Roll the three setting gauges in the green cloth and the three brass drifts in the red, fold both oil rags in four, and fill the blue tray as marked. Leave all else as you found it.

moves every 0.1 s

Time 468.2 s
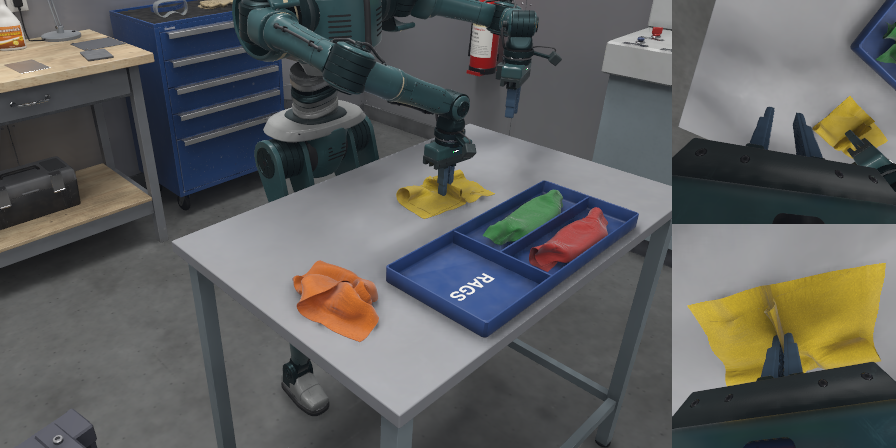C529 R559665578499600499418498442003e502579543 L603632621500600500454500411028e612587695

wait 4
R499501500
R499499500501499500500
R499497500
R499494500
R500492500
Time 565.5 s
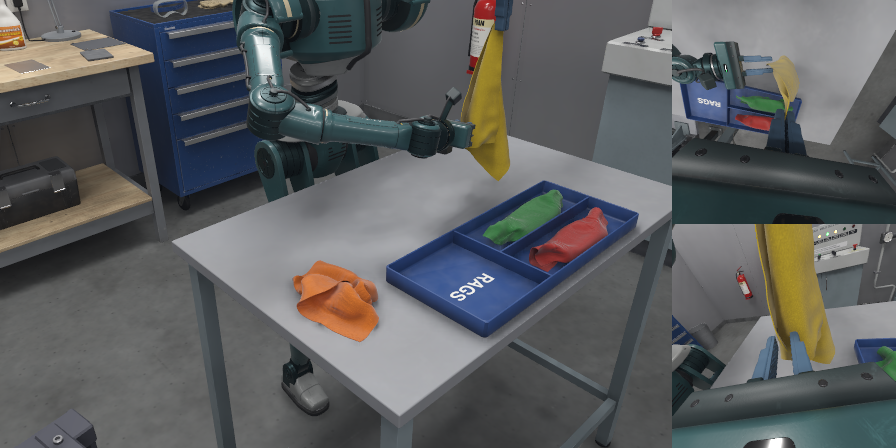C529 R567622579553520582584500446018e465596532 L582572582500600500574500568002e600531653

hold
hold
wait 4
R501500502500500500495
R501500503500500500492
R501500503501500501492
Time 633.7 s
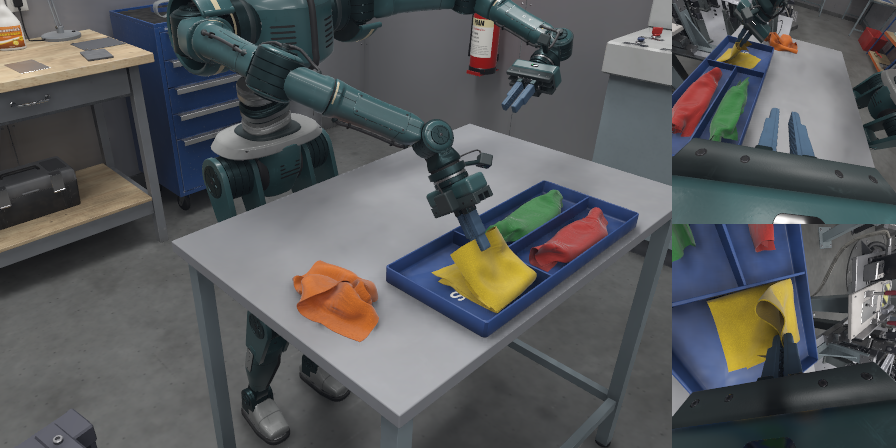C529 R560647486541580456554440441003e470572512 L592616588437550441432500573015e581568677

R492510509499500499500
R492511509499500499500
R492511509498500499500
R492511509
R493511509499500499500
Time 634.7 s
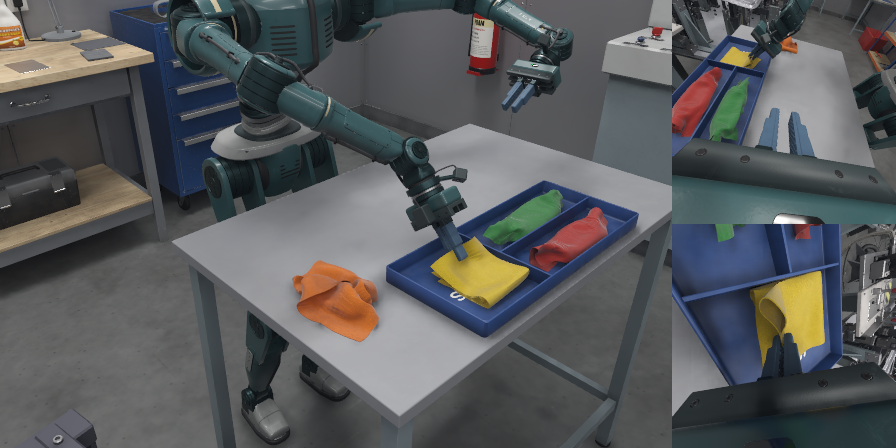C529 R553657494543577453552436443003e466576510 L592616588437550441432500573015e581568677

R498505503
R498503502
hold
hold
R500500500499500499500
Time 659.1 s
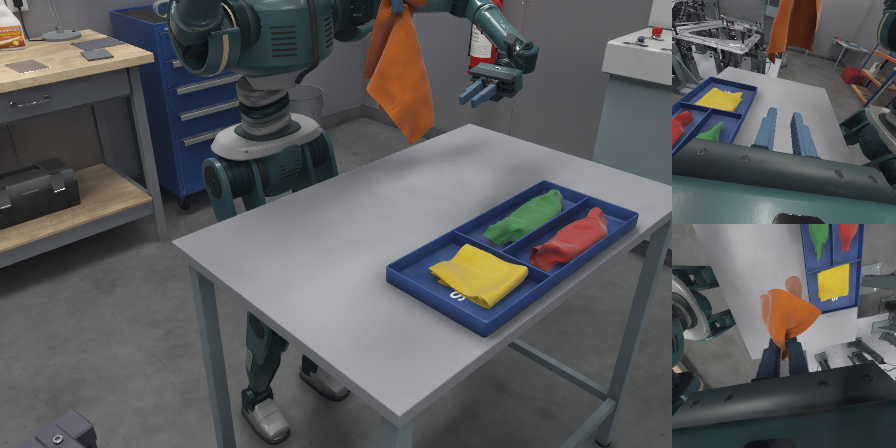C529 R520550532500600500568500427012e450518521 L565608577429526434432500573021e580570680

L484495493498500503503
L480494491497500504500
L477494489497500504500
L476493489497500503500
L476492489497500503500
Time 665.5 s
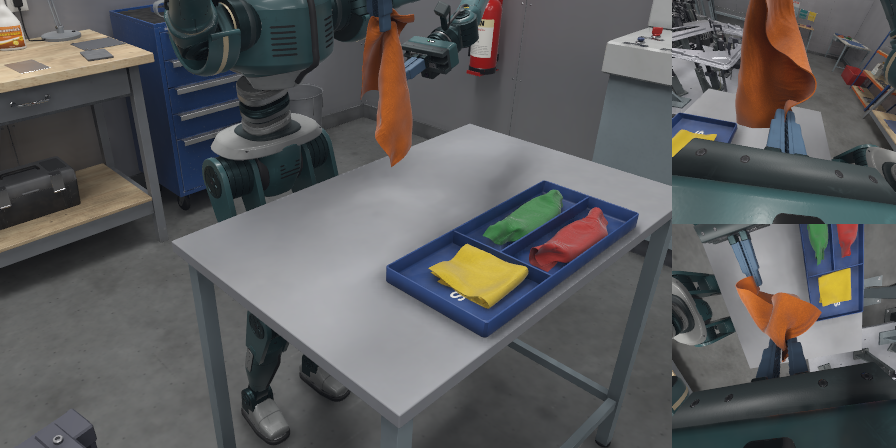C529 R514557525510599510568500427012e438524511 L525587551431533436432500574002e583548655

R489512487504500495500 L514481503512500487500
R490510488504500496500 L514483503510500488500
R492508489504500496500 L512486502508500490500
R495506493 L508490502506500493500
R496504496501500498500 L505493501504500495500
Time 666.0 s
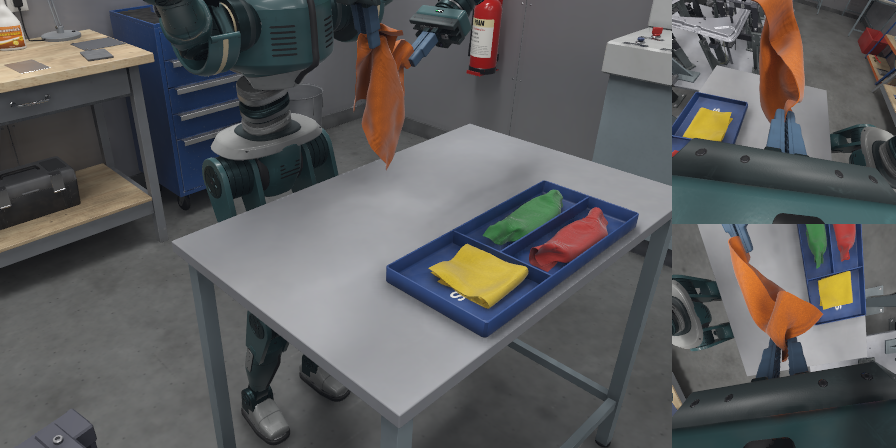C529 R510562519517597516568500427012e429530506 L531580552439556444432500574002e575528655

R498502498 L503497501502500498500
hold
L500500500
hold
hold
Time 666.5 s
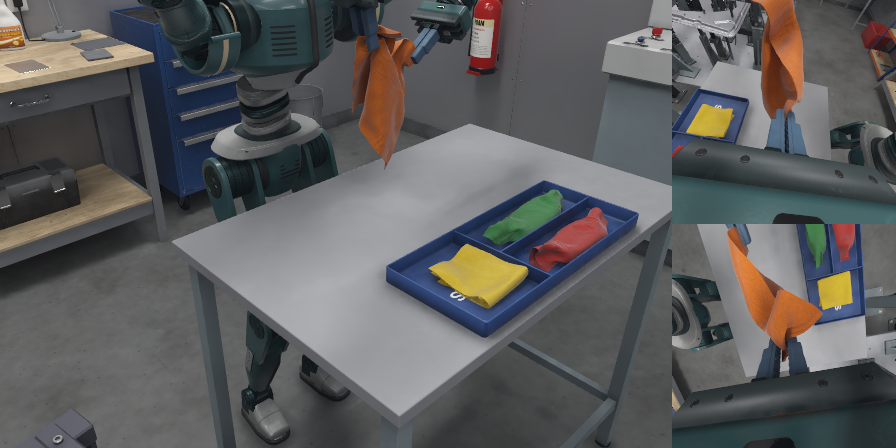C529 R509563518518597516568500427012e428531506 L532579553440558445432500574002e574527655

hold
hold
L499500500
hold
hold
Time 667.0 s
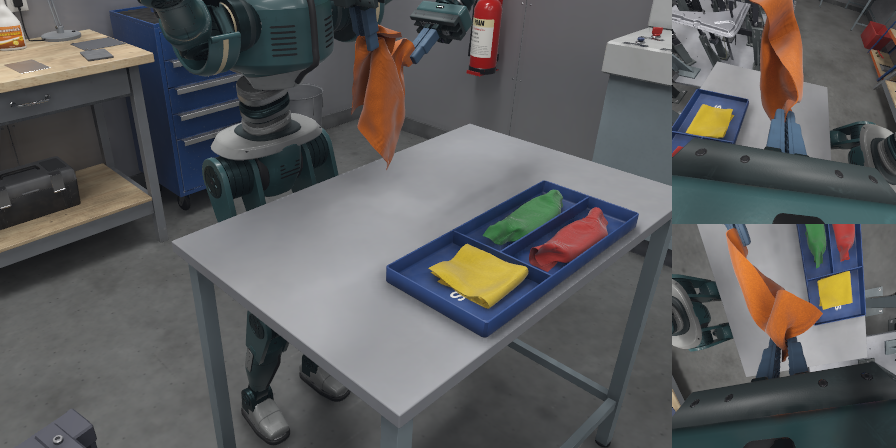C529 R509563518518597516568500427012e428531506 L532579553440558445432500574002e574527655

hold
hold
hold
hold
R500500500501500500523
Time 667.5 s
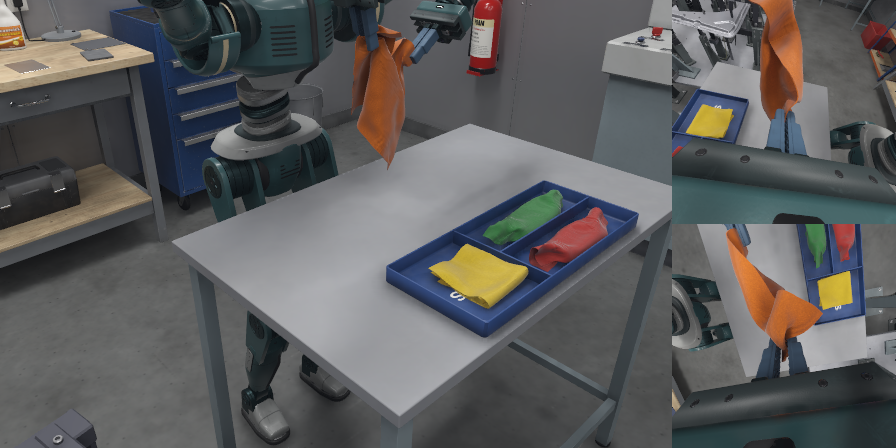C529 R509563518518597516568500427012e428531506 L531579553440558445432500574002e574527655

hold
R500500500500500500500
hold
hold
hold
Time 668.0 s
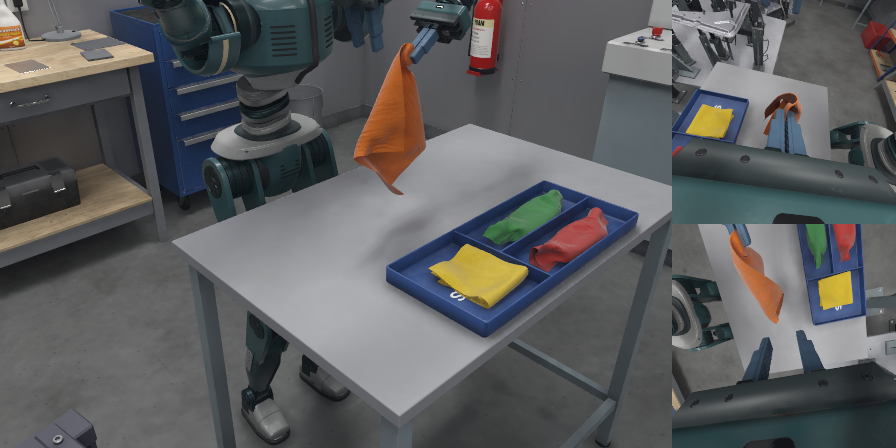C529 R509563518518597517568500427035e428531506 L531579553440558445432500574002e574527655

hold
hold
hold
hold
hold
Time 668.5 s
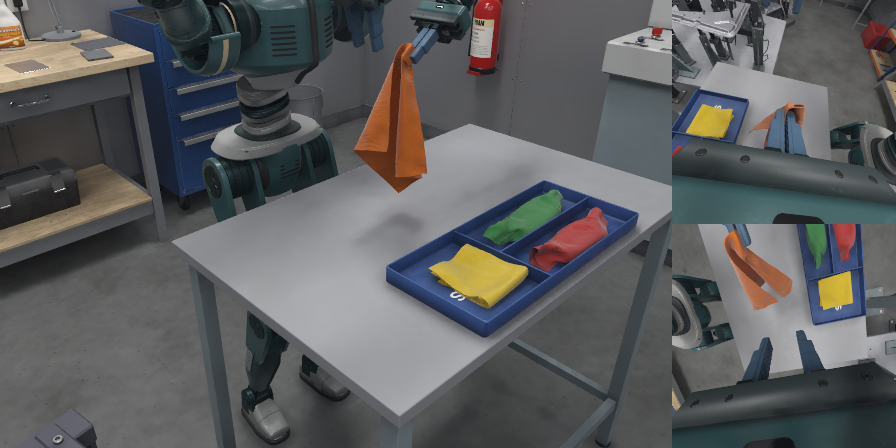C529 R509563518518597517568500427035e428531506 L531579553440558445432500574002e574527655

hold
hold
hold
hold
hold
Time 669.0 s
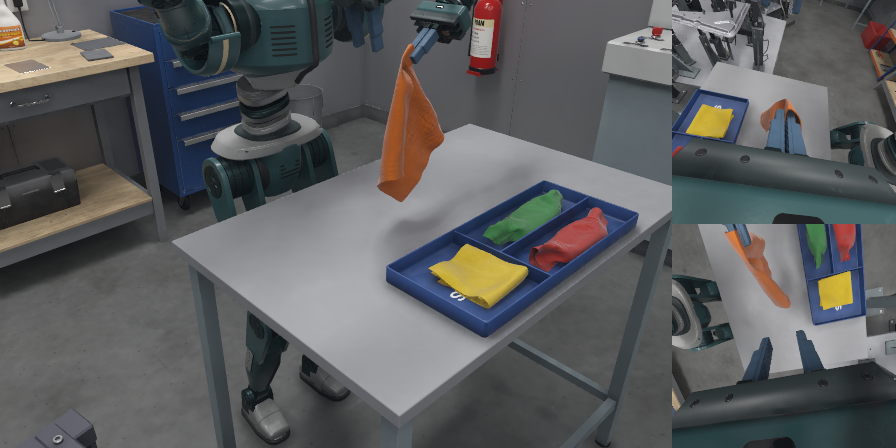C529 R509563518518597517568500427035e429531506 L531579553440558445432500574002e574527655

R499502500501500499500 L501500500501500499500e500500500
R498505499502500498500 L502499500503500497500e499498499
R496511498504500496500 L504498500505500495500
R494516497506500494497 L505497501507500492500e494491496
R492519496508500492500 L506498502508500490500e492489495
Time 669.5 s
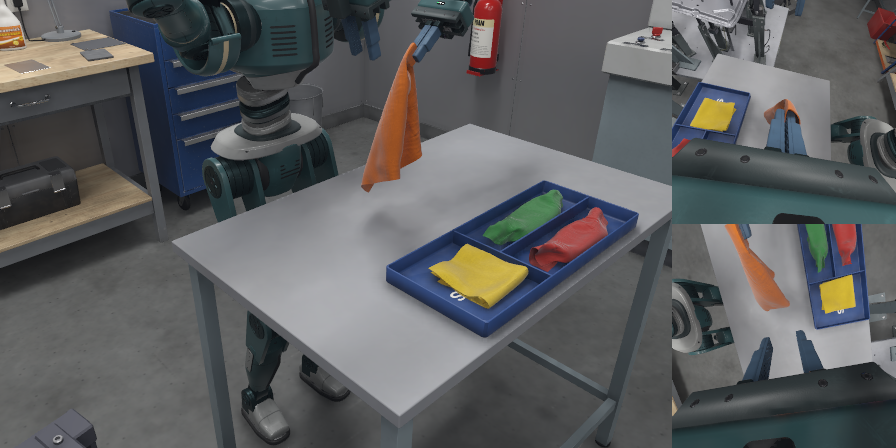C529 R508567518523595522568500427032e424535504 L533578553444566449432500574002e572525653

R491521496508500490500 L507497502509499489500e491488492
R491522496508500490500 L508497502510499489500e490487490
R490523496509500490500 L509496502511500488500e490488489
R491523496509500491500 L509496502511500488500e488486488
R491522495509501490497 L509496502510500489500e488487488
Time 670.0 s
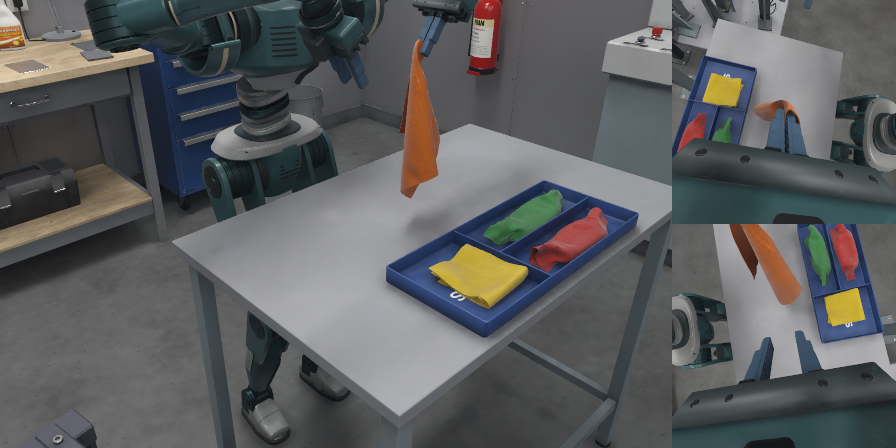C529 R503579515538585536568500427032e410548500 L538577554460584463432500573002e567518648

R491522495509501490500 L508496503510500489500e487487487
R490522495509500490500 L509496503510500488500e488489486
R490522496509500491500 L509496502510500488500e488489485
R491522496509500491497 L509496502510500489500e489491485
R491522495509500490500 L509495503510499488500e488492485
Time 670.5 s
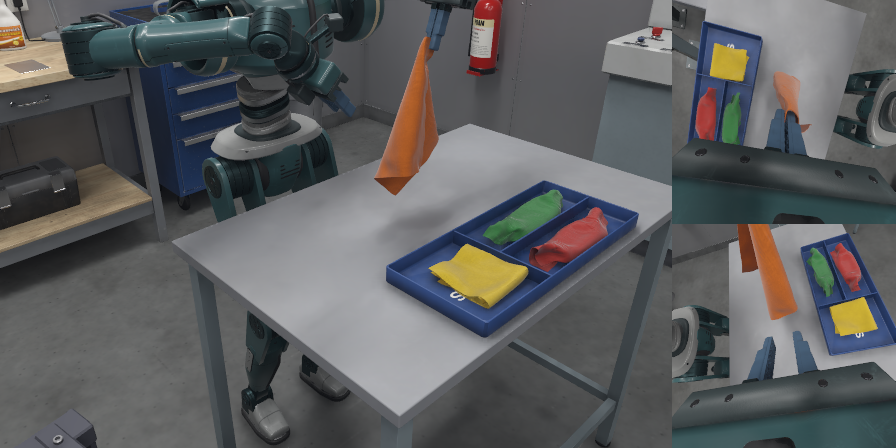C529 R499590513552570548568500427026e398559502 L542575555478595479432500574002e561512641

R491521495508500490500 L509495503510499488500e488494484
R491520495508500491500 L508495503510500489500
R492519495507500492500 L508496502509500491500
R493516496506500493500 L507496502507500492500
R494512497505500495500 L505497502506500493500e495499491
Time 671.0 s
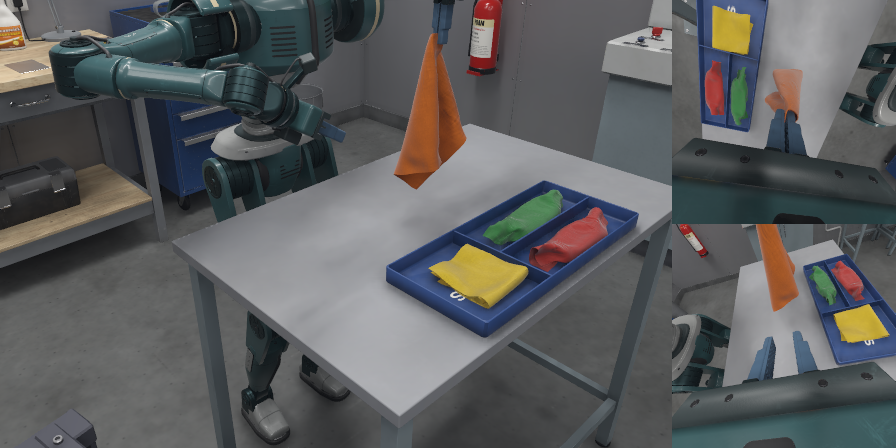C529 R494601511562554557568500427026e390567504 L547572557496600496432500573002e555509634

R496507498503500497500 L503498501504500495500e500502493
R498504499502500498500 L502500500
L502500500501500499500
R500501500
hold
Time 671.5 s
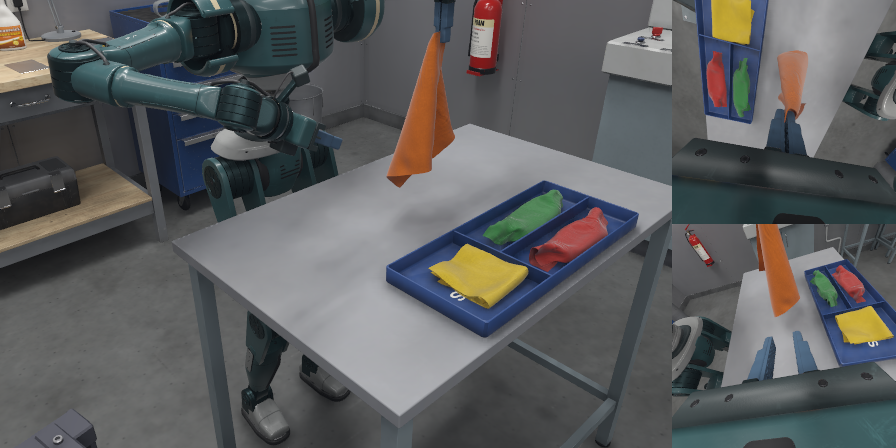C529 R493603510563550559568500427026e389568505 L548571557501600500432500573002e555510632

hold
hold
hold
hold
hold
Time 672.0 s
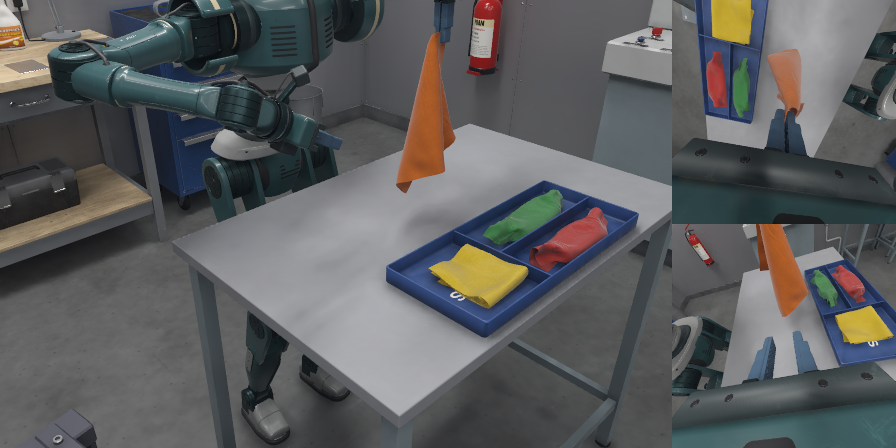C529 R493603510563550559568500427026e389568505 L548572557501600500432500573002e555510632

hold
hold
hold
hold
hold
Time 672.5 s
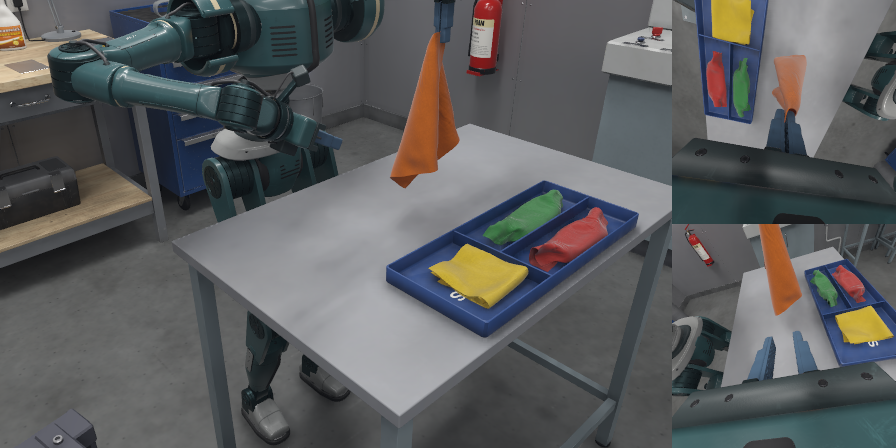C529 R493603510563550559568500427026e389568505 L548572557500600500432500573002e555510632

hold
hold
hold
hold
hold
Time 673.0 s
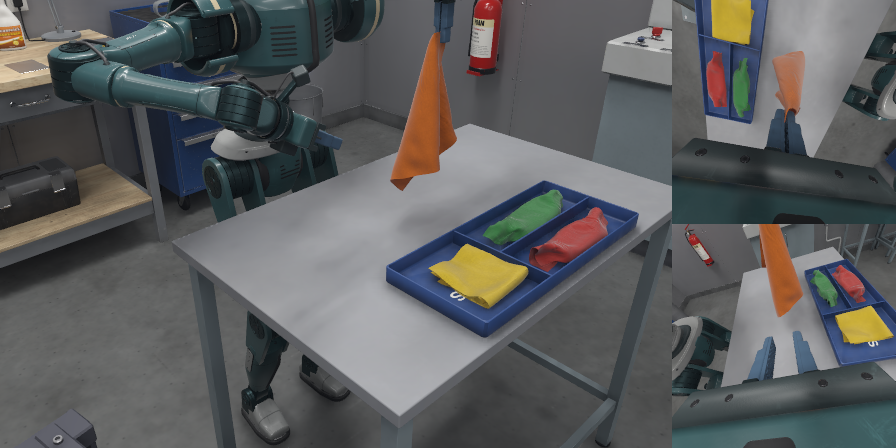C529 R493603510563550559568500427026e389568505 L548572557500600500432500573002e555510632

hold
hold
hold
hold
hold
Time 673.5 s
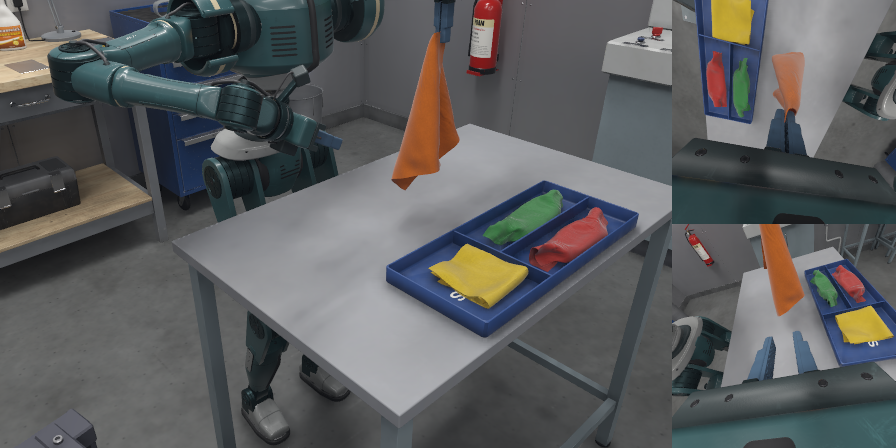C529 R493603510563550559568500427026e389568505 L548572557500600500432500573002e555510632

hold
hold
hold
hold
hold
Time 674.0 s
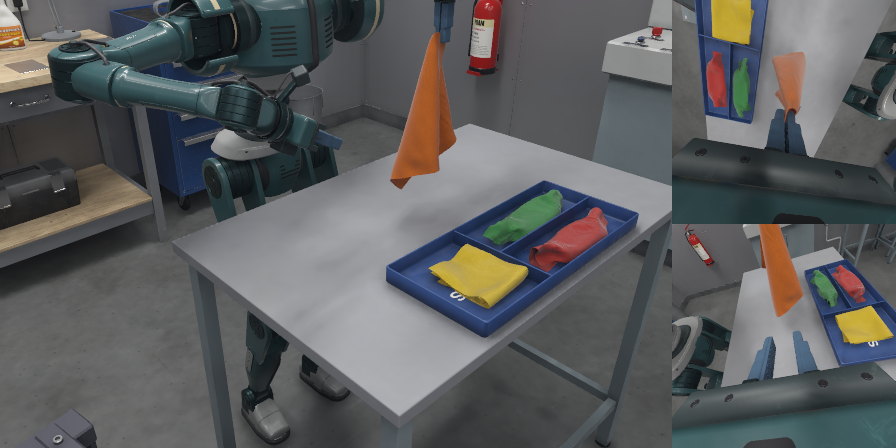C529 R493603510563550559568500427026e389568505 L548572557500600500432500573002e555510632

hold
hold
hold
hold
hold
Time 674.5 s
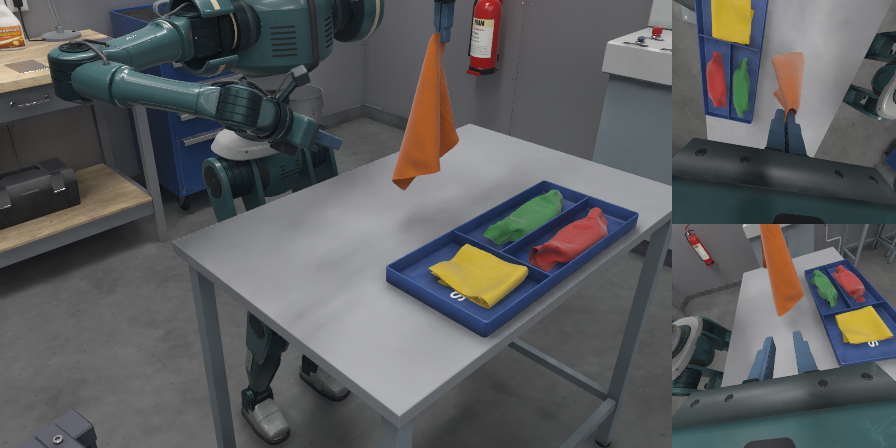C529 R493603510563550559568500427026e389568505 L548572557500600500432500573002e555510632

hold
hold
hold
hold
hold
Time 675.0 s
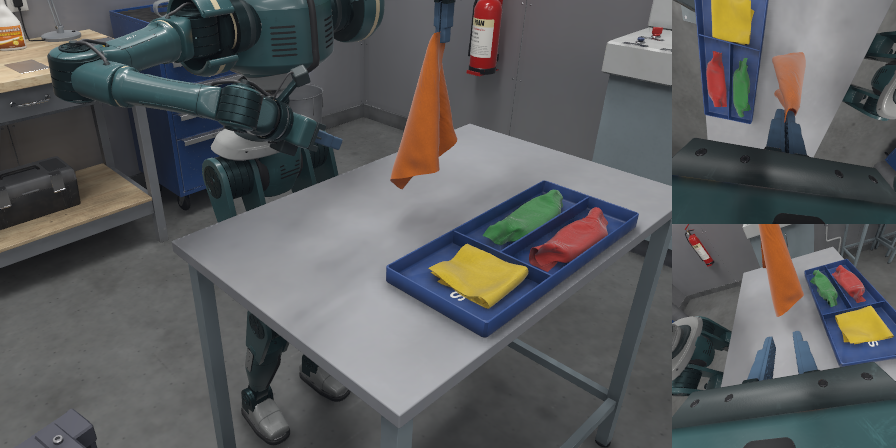C529 R493603510563550559568500427026e389568505 L548572557500600500432500573002e555510632

hold
hold
hold
hold
hold
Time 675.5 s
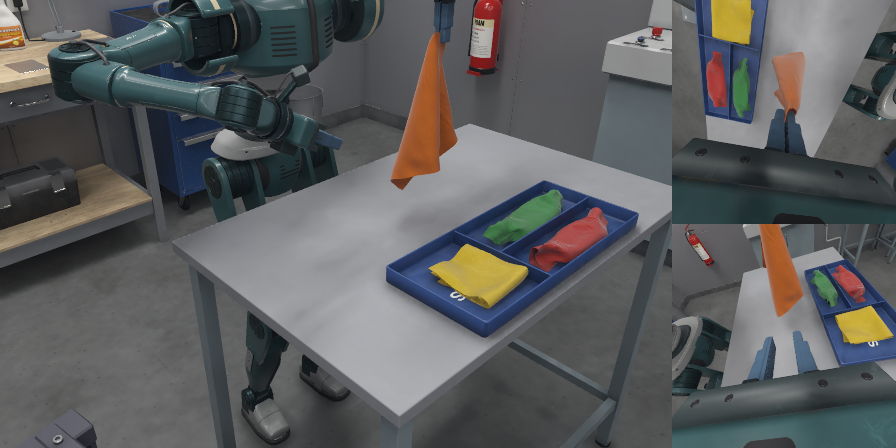C529 R493603510563550559568500427026e389568505 L548572557500600500432500573002e555510632

hold
hold
hold
hold
hold
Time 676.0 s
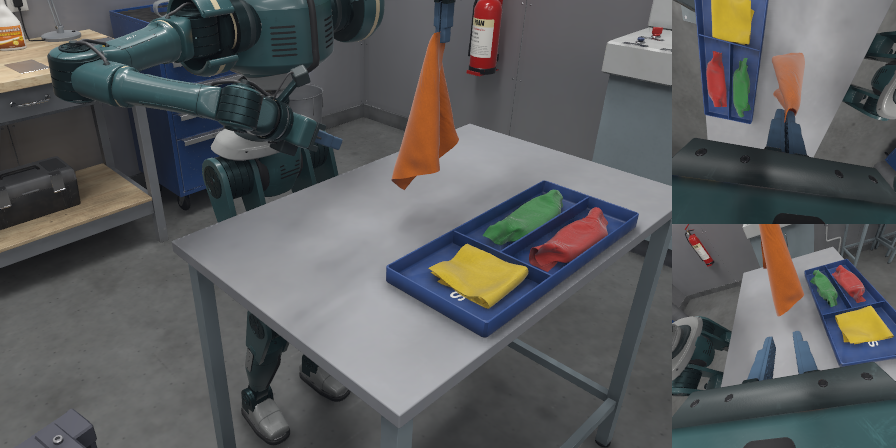C529 R493603510563550559568500427026e389568505 L548572557500600500432500573002e555510632

hold
R501500501 L500500500500498500500
R502500503501500499500 L500500500500496500500
R504501505 L500500500500493500500
R506502507501500499500 L500500500500491501500
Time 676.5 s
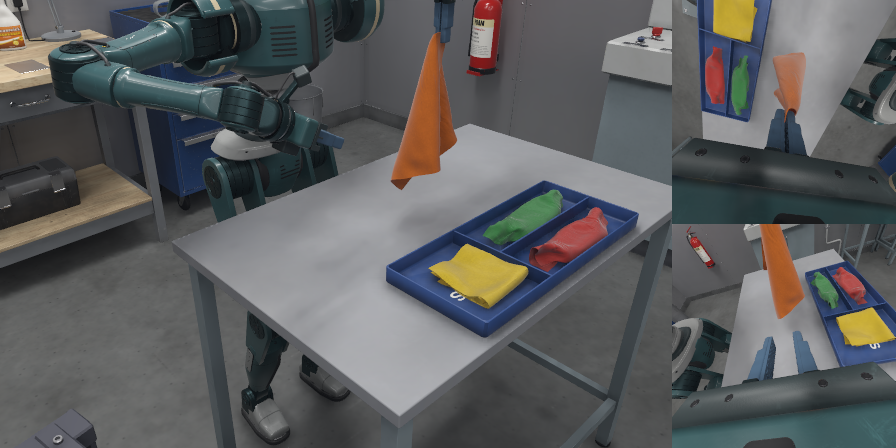C529 R494603512564549560568500427026e390569505 L548572557500600500427500568002e555509632

R508503509502500498500 L500499499500488501500
R509503511502500497500 L501499499500486500500
R509503511502500498500 L500500499500485500500e501501500
R509503511502500498500 L500500500500485500500e505504500
R509503511502501498500 L501500500500485500500
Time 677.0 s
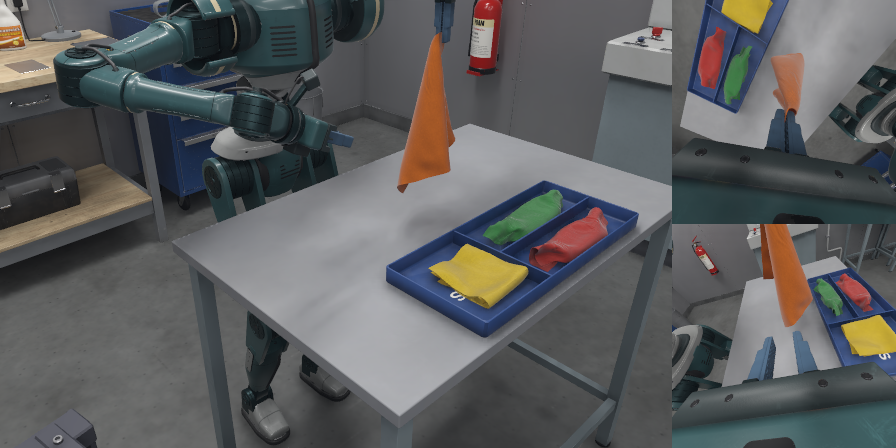C529 R499605517566544561568500427026e392570504 L548571557500600500412500548002e555510631

R509503511502500497500e504501498 L501500499500485500500
R509503511502500497500e504501498 L500500499500485500500
R509503510502500498500e507501497 L500500499499485500500
R509503511502500498500 L501500500499485501500e502501501
R509503511502500498500 L501500500500485501500e506505500
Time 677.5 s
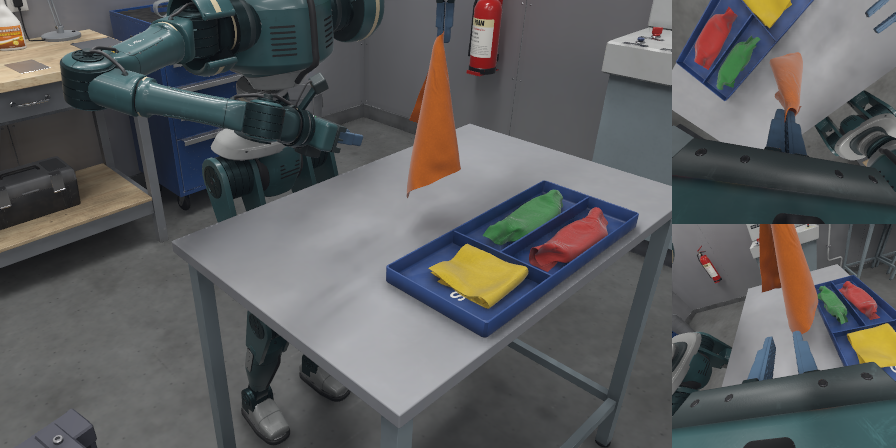C529 R503606523568539563568500427026e394571502 L548571557500600499402500522002e554509632

R509503511502500498500 L501500500500485500500
R509503510502500498500 L500500499500485500500
R509503510502501497500 L500500499500485500500
R509503511503500497500 L500500499500485500500e501501499
R509503511 L501500499500485500500e505504499
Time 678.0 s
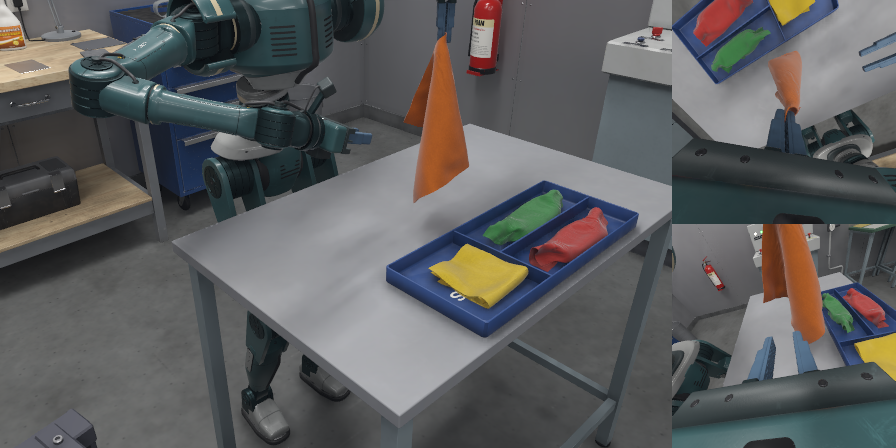C529 R508608529569533564568500427026e398574501 L548571556500600500400500495002e554509631

R509503511502500498500 L501500500500485501500
R509503511502501498500 L501500500500485501500
R508503511502500498500 L500499499500485500500
R508502510502500498500 L500500499500486500500e500501499
R509502510502500497500 L501500499500486500500e504504500
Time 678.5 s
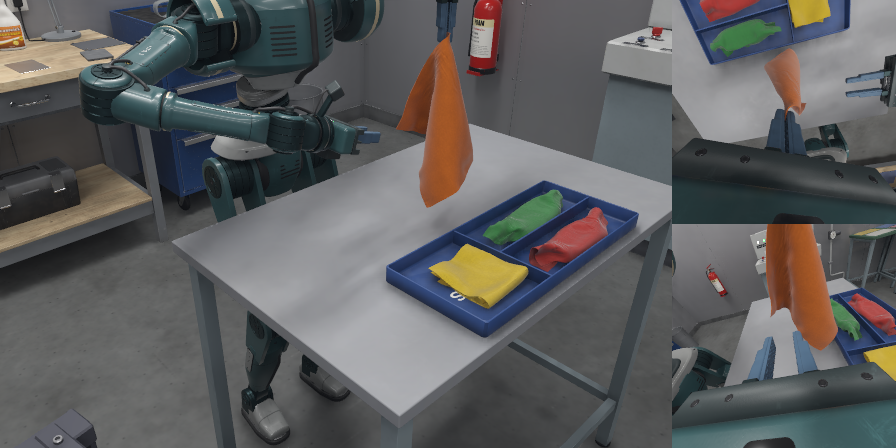C529 R513609534570529565568500427026e401576500 L549571556500600500405500469002e555509631

R510503511502500497500 L501500500500485500500
R509503511502500498500 L501500499500485500500
R508503511502500498500 L500500499500485500500
R509503510502500498500 L500500499500485500500
R509503510502500498500 L501500500500486501500e501501501
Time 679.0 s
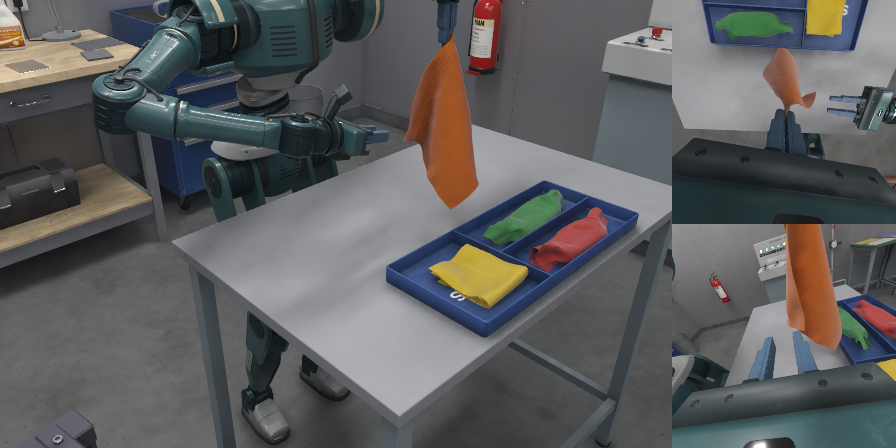C529 R517611540571523566568500427026e406581500 L549571555501600500417500445002e554509630

R508502509502500498500 L501500500500487501500e506504501
R506502507502501498500 L501500500500490500500
R505502506 L500500500500492500500
R503501504501500499500 L499500500500494500500
R502500502
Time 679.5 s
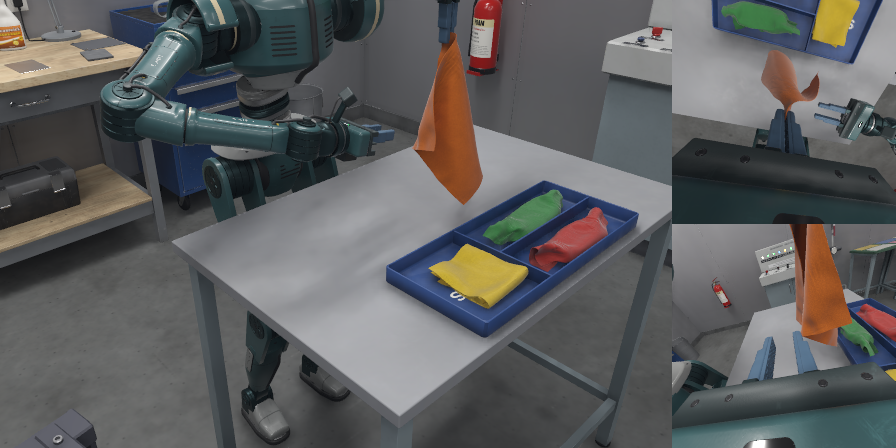C529 R520612543572520567568500427026e408584500 L549571556500600500426500432002e555510630

L500500500500499500500
hold
R500500500
hold
hold
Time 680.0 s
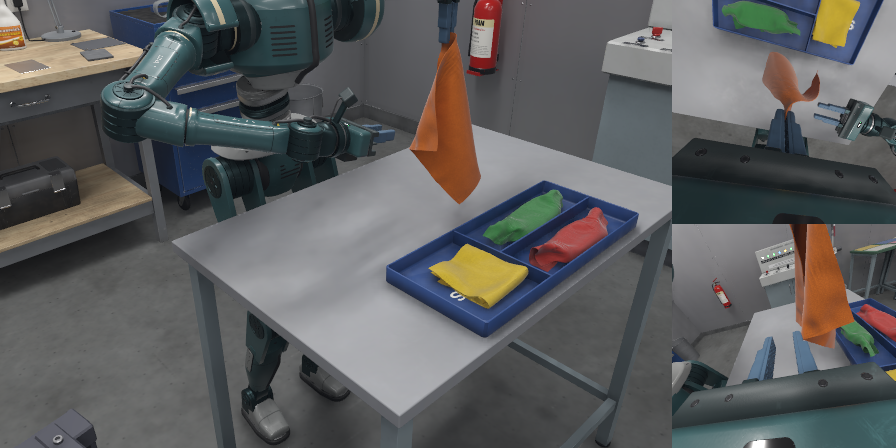C529 R520612543572520567568500427026e409584500 L549571556500600500426500432002e555510630

hold
hold
hold
hold
hold
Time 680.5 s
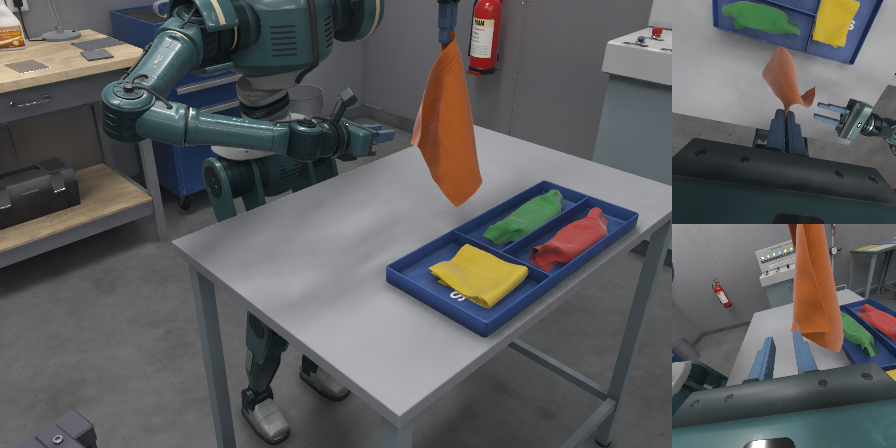C529 R520612543572520567568500427026e409584500 L549571555500600500426500432002e555510630

hold
hold
hold
hold
hold
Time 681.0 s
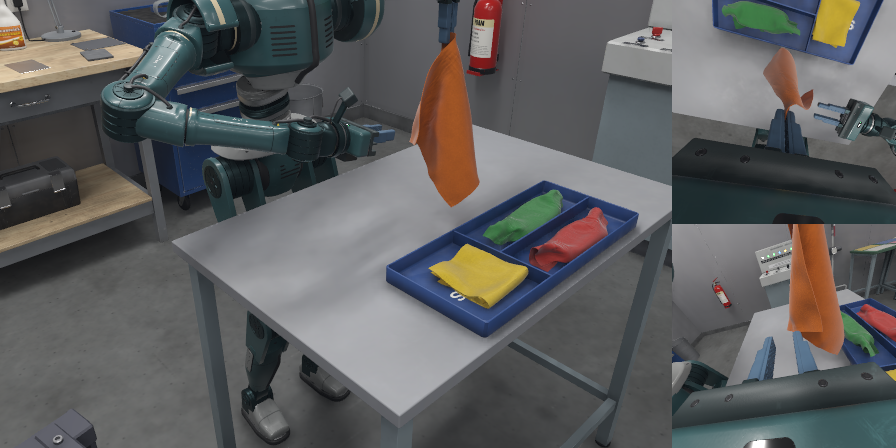C529 R520612543572520567568500427026e409584500 L549571555500600500426500432002e555510630

hold
hold
hold
hold
hold
